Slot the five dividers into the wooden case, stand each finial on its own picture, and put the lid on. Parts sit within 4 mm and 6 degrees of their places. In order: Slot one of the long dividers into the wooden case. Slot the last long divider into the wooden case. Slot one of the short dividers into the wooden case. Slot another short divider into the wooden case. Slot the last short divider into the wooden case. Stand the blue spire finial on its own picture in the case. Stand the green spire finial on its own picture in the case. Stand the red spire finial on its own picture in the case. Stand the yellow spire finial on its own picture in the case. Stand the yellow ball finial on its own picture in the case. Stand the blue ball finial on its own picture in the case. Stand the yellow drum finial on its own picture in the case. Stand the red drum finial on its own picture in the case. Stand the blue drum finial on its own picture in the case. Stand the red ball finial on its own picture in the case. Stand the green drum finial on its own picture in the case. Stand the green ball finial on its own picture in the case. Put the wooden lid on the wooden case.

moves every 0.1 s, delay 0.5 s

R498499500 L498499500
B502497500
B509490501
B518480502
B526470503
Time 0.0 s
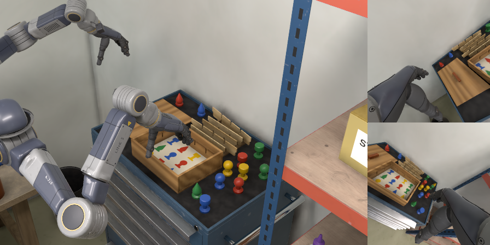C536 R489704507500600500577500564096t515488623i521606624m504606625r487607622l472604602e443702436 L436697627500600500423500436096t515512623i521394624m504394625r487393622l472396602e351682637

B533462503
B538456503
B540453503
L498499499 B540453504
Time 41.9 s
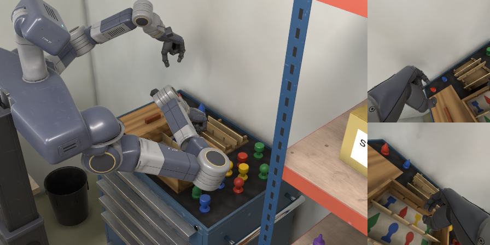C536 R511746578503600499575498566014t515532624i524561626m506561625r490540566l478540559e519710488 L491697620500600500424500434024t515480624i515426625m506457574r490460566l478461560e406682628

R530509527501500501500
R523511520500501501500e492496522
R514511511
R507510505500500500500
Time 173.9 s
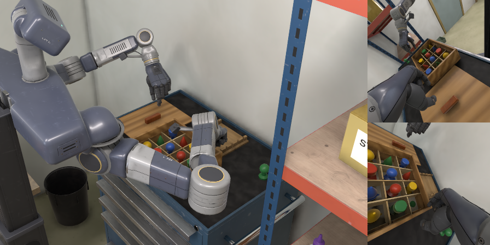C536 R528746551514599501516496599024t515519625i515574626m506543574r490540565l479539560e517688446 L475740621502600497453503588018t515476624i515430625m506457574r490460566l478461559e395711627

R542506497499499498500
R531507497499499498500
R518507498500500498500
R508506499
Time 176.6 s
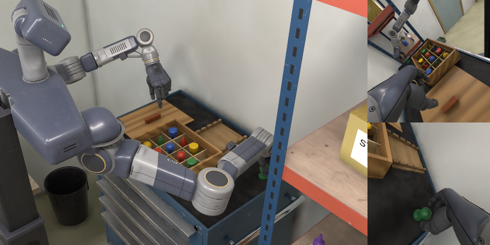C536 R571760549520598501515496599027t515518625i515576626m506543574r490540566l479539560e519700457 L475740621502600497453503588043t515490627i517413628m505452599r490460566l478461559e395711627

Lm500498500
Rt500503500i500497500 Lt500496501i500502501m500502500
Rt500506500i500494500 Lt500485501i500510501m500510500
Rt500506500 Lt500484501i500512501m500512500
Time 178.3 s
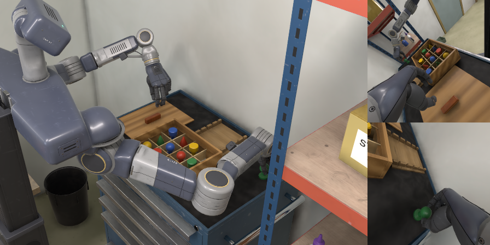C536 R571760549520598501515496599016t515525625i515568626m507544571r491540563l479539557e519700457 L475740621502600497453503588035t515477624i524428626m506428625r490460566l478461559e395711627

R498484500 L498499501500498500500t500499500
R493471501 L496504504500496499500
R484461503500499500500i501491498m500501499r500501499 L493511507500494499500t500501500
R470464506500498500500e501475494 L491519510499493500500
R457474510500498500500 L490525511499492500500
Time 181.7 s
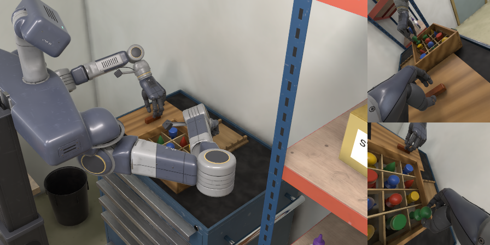C536 R520748561520598502508496600016t515525624i515568625m507545565r490541558l479541553e521685457 L470759627503600496435505576030t515476624i524431625m506430625r490460566l478461559e385723623

R499502500
hold
R499500499
hold
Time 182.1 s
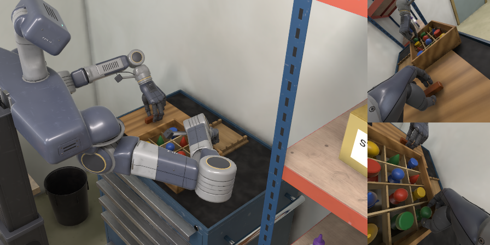C536 R521756561520598502508496600016t515525624i515568625m507545565r490541558l479541553e521691458 L470763627503600496435505576030t515476624i524431625m506430625r490460566l478461559e385724622

hold
Rt501506499i501494499 L499500499
Rt500502500i500498500
Rt500499500i500501500
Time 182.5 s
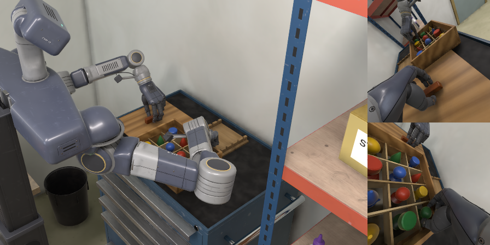C536 R521758561520598502508496600016t514525624i515568625m507545565r490541558l479541553e521692458 L470764627503600496435505576030t515476624i524431625m506430625r490460566l478461559e385724622

Rt500498500i500502500
Rt500497500i500503500
Rt500496500i500504500
hold
Rt500496500
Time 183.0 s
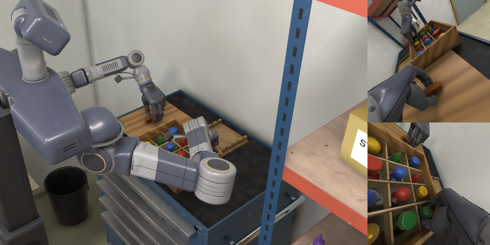C536 R521758561520598502508496600017t515524625i515568626m507545565r490541558l479541553e521692458 L470764627503600496435505576030t515476624i524431625m506430625r490460566l478461559e385724621

hold
Rt499496500
R500498499t499496500
R499490499i500502500
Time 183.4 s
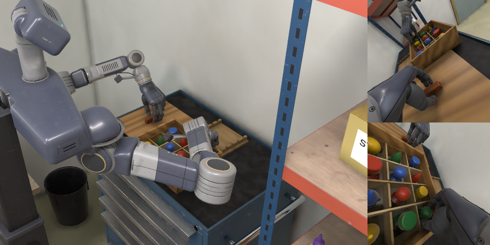C536 R521758561520598502508496600020t515522624i515571626m507545565r490541558l479541553e521692458 L470764627503600496435505576030t515476624i524431625m506430625r490460566l478461559e385724621

R499479498500501500500t498496500
R499465497501506502500t499498500
R500455494501512504500t500501500m500499504r500500502l500499502e499475496 Le502499501
R501453486501516504500t500503500i500499500m500500506e496471491
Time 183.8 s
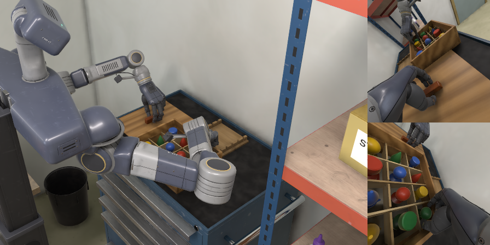C536 R521758561520598502508496600022t515521624i515572625m507545565r490541558l479541553e521692458 L470764627503600496435505576030t515476624i524431625m506430625r490460566l478461559e384724621

R502456478501518504500t501503500m500499507r500499506l501497503
R503462468501518505500m500500505l501498503
R504468461501518505500m500500503r500499504l501499503
R504475453501517505500m500500502r500500502e478487461
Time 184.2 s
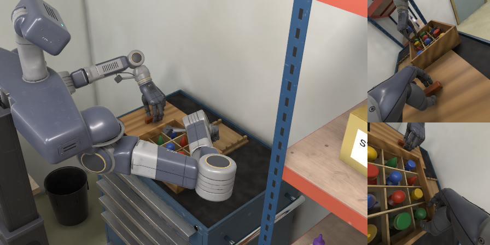C536 R521750560519598502512496599027t514517624i515574626m507545565r490541558l479541553e521688457 L470764627503600496435505576030t515476624i524431625m506430625r490460566l478461559e385724621

R505480449501515504500r500500502l500500501e472490457
R505484447501513503500l500500501e466496456
R505487448501512503500e462500458
R505489451501514504500l500501501e462499465
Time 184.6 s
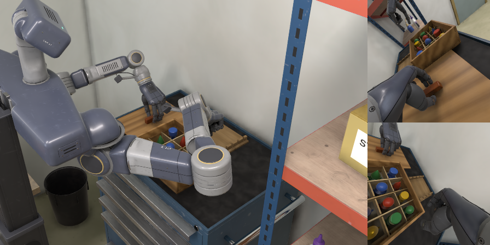C536 R522731551513599500537496593023t515520624i515573626m507543572r490540563l479538556e517677449 L470764627503600496435505576030t515476624i524431625m506430625r490460566l478461559e384725622

R504492458501515504500
R502496474500512503500
R501499489500508503500
R500501497500504502500
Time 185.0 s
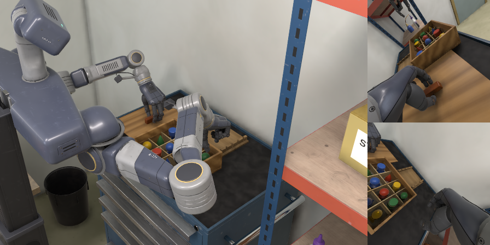C536 R524722530507600499558497582023t515520624i515573626m507543574r490540566l479538558e505673430 L470764627503600496435505576030t515476624i524431625m506430625r490460566l478461559e384724622

R500500499500502500500
hold
hold
hold
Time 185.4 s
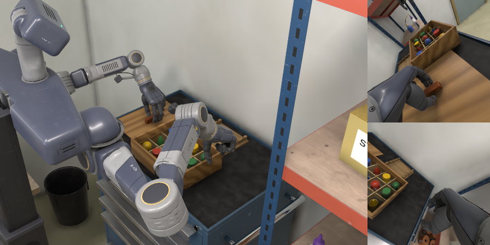C536 R526718513502600500573499568023t515520624i515573626m507543574r490540566l479539559e491673417 L470764627503600496435505576030t515476624i524431625m506430625r490460566l478461559e385724622

hold
Lt500496500i500505500m500505500
hold
Lt500496500i500505500m500505500
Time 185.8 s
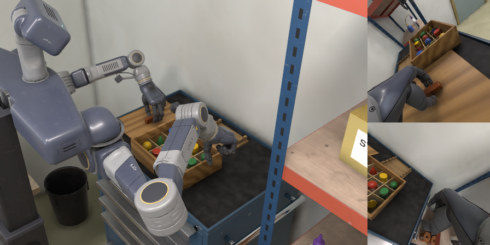C536 R526719512500600500576500565023t515520624i515573626m507543574r490540566l479539559e490673417 L470764627503600496435505576030t515476624i524431625m506430625r490460566l478461559e385724622

Lt500496500i500505500m500505500
Lt500496500i500505500m500505500
Lt500496500i500505500m500505500
Lt500496500i500501500m500501500
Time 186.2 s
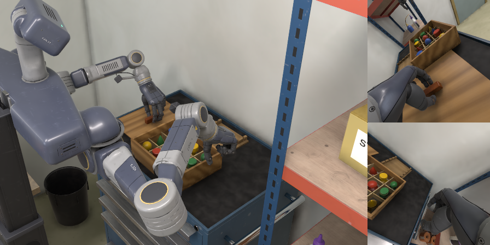C536 R526719512500600500576500565023t515520624i515573626m507543574r490540566l479539559e490673417 L470764627503600496435505576026t515474624i524433625m506433625r490460566l478461559e385724622

Lt501493498i499504498m500503498r500500499
Lt501485495i498508497m500507496r500500497l501500497
Lt502478492i498512496m500511495
L499494500500499500500t502480492r500500497
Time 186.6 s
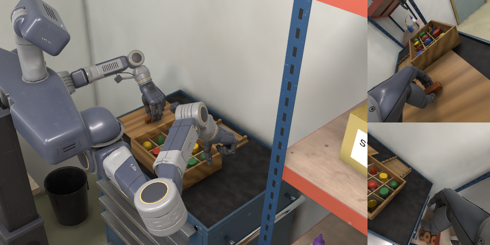C536 R526719512500600500576500565023t515520624i515573626m507543574r490540566l479539559e490673417 L470764627503600496435505576017t515470624i524438626m506438625r490460566l478461559e385724622

L499486500500498499500t502479493i498512496m499511496r500500497l501499498
L499474499500494499500l501499498
L499461499500488500500t502479492m499511495r500500497l500500498
L499454499500483500500r500500497l500500498
L499453499500481500500e489487507
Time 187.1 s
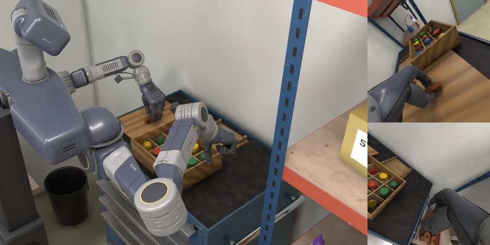C536 R526719512500600500576500565023t515520624i515573626m507543574r490540566l479539559e490673417 L470764627503600496435505576013t515468624i524440625m507440625r490460563l479461557e385724622

L499454498500481500500t504478492r500499498l500499498e491485508
L499455498500481500500e493484508
L501460494499481500500e496485507
L504468488499481500500t504478492r499499499l500499499
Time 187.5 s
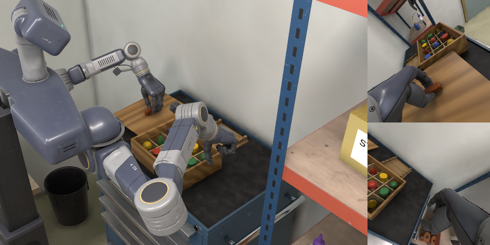C536 R526719512500600500576500565023t515520624i515573626m507543574r490540566l479539559e490673417 L470752627503600497426505567013t514468624i523441625m506440625r490460560l479460554e382723623

L507480479500482500500
L511491470500482500500
L514499463500481500500r500499499
L515504459500481500500
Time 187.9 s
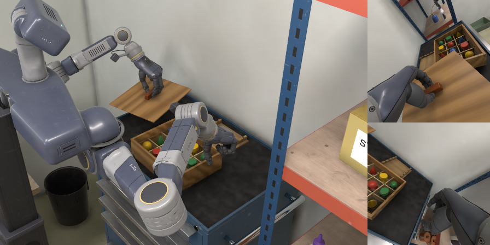C536 R526719512500600500576500565023t515520624i515573626m507543574r490540566l479539559e490673417 L470732627504600498410505543013t514468624i523441625m506440625r491459558l479459552e378717626

L515506458500481499500e521498499
L515506458500481499500e526496499
L515506458500481500500e535496497
L515506458499481500500e541496494
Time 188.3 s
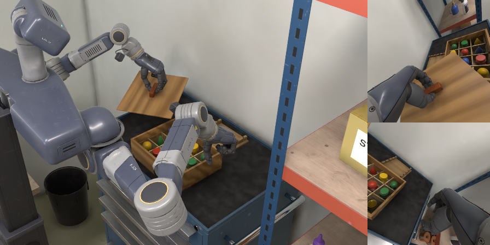C536 R526718512500600500576500565023t515520624i515573626m507543574r490540566l479539559e490673417 L474726617504600499402505517013t515468624i523441625m506440625r490459557l478458551e379714627

L516506458499481499500e545496490
L516506458500481500500e551493485
L515507459500481500500
L515509460500481500500
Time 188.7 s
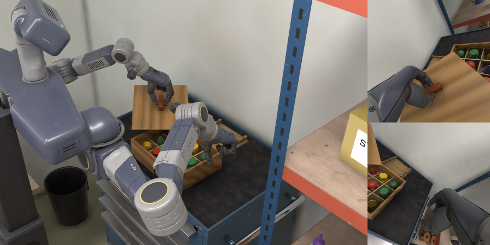C536 R526718512500600500576500565023t515520624i515573626m507543574r490540566l479539559e490673417 L482729599505600501401505489013t515468624i523441625m506440625r490458556l478458551e387713627

L512512466500483500500
L507514477500485500500
L502513488500489499500
L499510496500493499500
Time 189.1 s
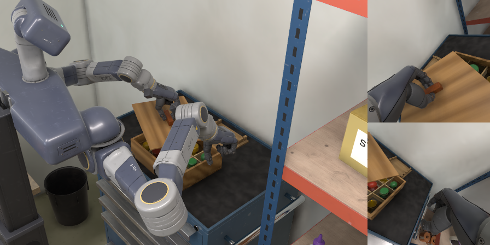C536 R526719512500600500576500565023t515520624i515573626m507543574r490540566l479539559e491673417 L489732581504600502408505461013t515468624i523441625m506440625r490458556l478458551e407711623

L499505500500496500500
L499501500500498500500
L498500499500499500500
hold
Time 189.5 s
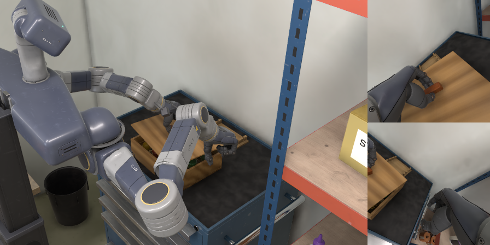C536 R527719512500600500576500565023t515520624i515573626m507543574r490540566l479539559e490673417 L494738568504600503420505440013t515468624i523441625m506440625r490458556l478458551e425712612

hold
hold
Li499510497r500499499
hold
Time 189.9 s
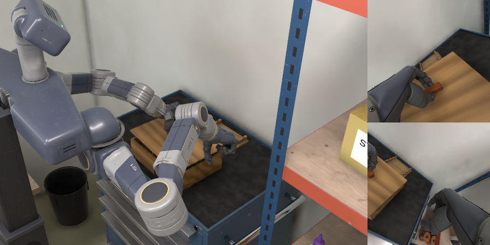C536 R526719512500600500576500565023t515520624i515573626m507543574r490540566l479539559e491673417 L495741568504600504423506436013t515468624i523441625m506440625r490458556l478458551e427714609

hold
L499498500
hold
L498499500
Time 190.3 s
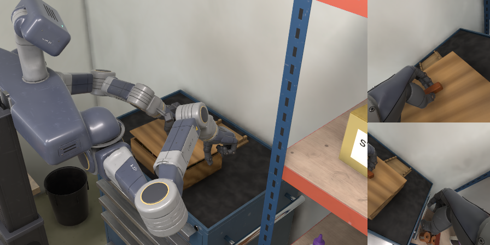C536 R527719512500600500576500565023t515520624i515573626m507543574r490540566l479539559e490673417 L494741568504600504424505436013t515468624i523441625m506440625r490458556l478458551e427714609

L498500501499499500500
L498501501499499499500e498500502
L498502501499499499500e497500503
L498502501499499499500
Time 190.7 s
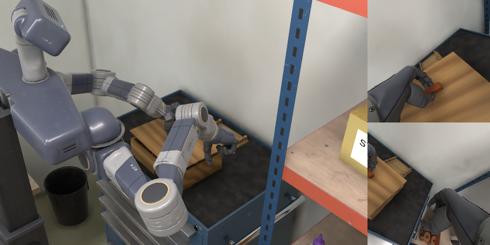C536 R527719512500600500576500565023t515520624i515573626m507543574r490540566l479539559e490673417 L495741568504600504424505436013t515468624i524441626m506440625r490457556l478458551e427714609

L498503501499499499500
L498502501499500499500
L498500501499500499500
hold
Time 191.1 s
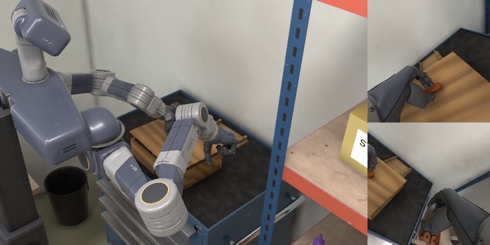C536 R527719512500600500576500565023t515520624i515573626m507543574r490540566l479539559e491673417 L495742568505600503424505435013t515468624i524441626m506440625r490457556l478458551e426714609

L498499500
hold
hold
hold
